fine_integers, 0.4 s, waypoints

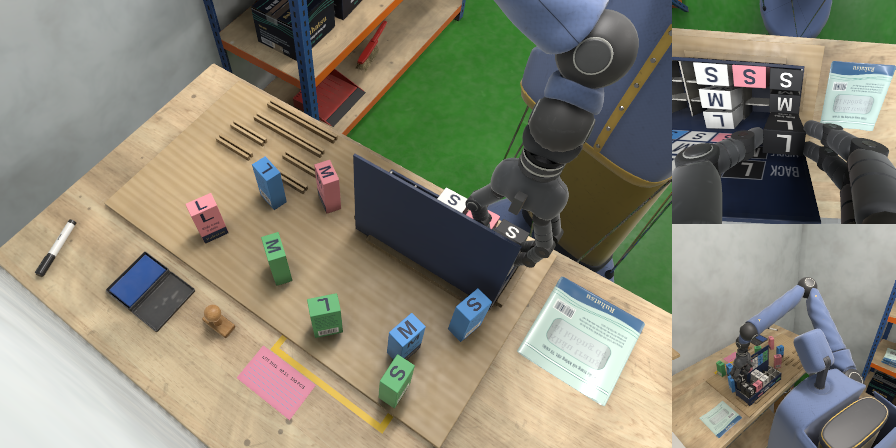R 553 117 1100, 12 3 -99, -28 96 0, 49, tips 0 -36 176, 15 35 178, -15 35 178. Base. Camera 1016 327 1916, -28 -43 -86, -80 60 -5
55311,11716,109952,-4278,29841,222,4867,0,-3617,17639,1517,3506,17804,-1517,3495,17824,0,0,0

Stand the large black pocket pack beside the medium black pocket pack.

55782,11736,107859,-4524,30051,342,3419,0,-2841,17496,1517,2914,17703,-1517,2843,17671,-4,1,2
